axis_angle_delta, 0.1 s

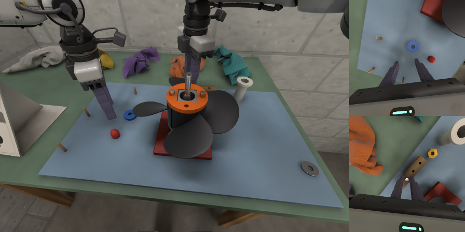R 575 -56 56, 0 1 -100, -91 -41 0, 23. L 464 202 42, -1 0 -100, -91 -41 0, 56. Base. Head 0 48. Camera 149 0 355, 67 0 -74, 0 -100 0

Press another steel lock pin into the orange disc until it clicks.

right position: 0.0 0.0 0.0; gripper: 0.0
left position: 0.0 0.0 0.0
base: 0.0 0.0 0.0
head: -0.1 -0.1
